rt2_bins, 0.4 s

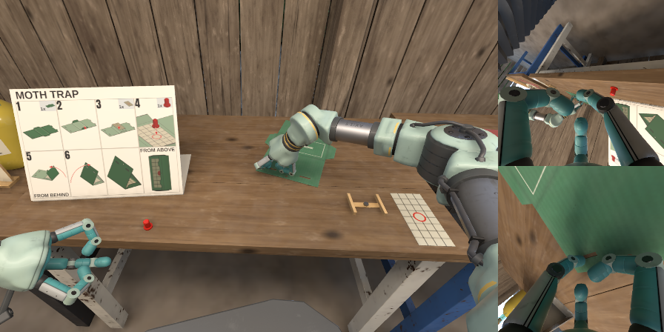R 675 -214 14, 44 25 -86, -89 23 -39, 10, tips 0 -1 147, 17 9 108, -17 10 108. L 396 199 82, 18 -72 -67, 34 68 -64, 10, tips 0 0 147, 17 -9 109, -17 -9 108. Base. Camera 107 -18 515, 75 -17 -64, -22 -97 0

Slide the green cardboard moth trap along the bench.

0 98 155 128 128 128 128 237 128 128 128 128 128 128 128 128 128 128 128 128 128 128 128 238 128 128 128 128 128 128 128 128 128 128 128 128
